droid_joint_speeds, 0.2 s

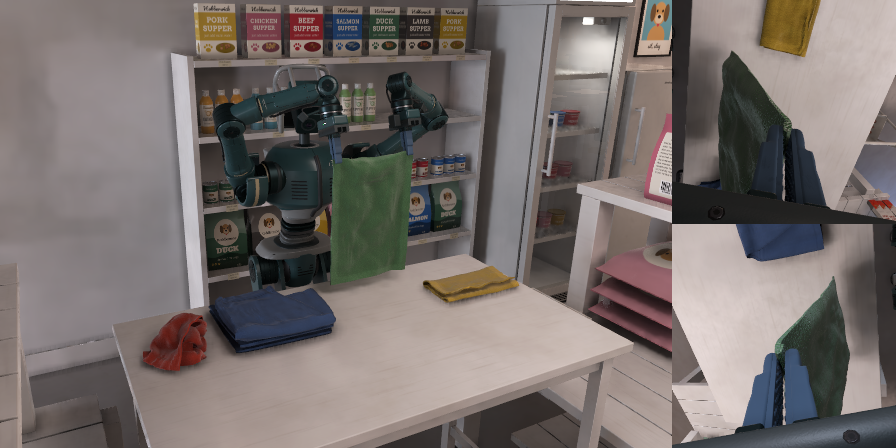R joints 142 22 -95 87 -58 99 -24, 404 -62 1336, 30 1 -95, -95 0 -30, 4. L joints 143 40 -96 94 -62 104 -33, 407 180 1339, 31 1 -95, 95 1 31, 4. Torso joints 432. Base. Camera 1919 -830 1723, -84 43 -33, 45 89 1

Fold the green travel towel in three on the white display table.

[0.16, 0.08, 0.10, 0.25, 0.45, 0.16, 0.26, 1.00, 0.14, 0.09, 0.12, 0.22, 0.44, 0.24, 0.33, 1.00, 0.004, 0.000, 0.000, 0.00]
